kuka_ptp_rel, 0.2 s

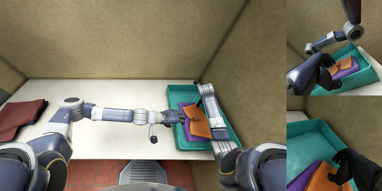R joints 52 37 -52 79 -2 -93 72, 502 -436 74, -3 8 -100, 24 -97 -8, 41, tips 15 19 124, 21 75 125, 4 75 125, -13 76 122, -27 78 109. L joints 19 61 -106 103 30 -19 31, 321 -185 161, 8 -47 -88, -13 87 -48, 58, tips 15 -10 124, 21 -83 125, 4 -83 125, -13 -84 122, -28 -85 109. Torso joints 639. Base. Head 0 52. Camera 109 -1 694, 62 0 -79, 0 -100 0

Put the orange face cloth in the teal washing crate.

R: PTP_REL {A1 -0.38, A2 0.15, A3 0.48, A4 -1.03, A5 0.60, A6 0.50, A7 0.13}
R: GRIP(41.5)
L: GRIP(57.6)
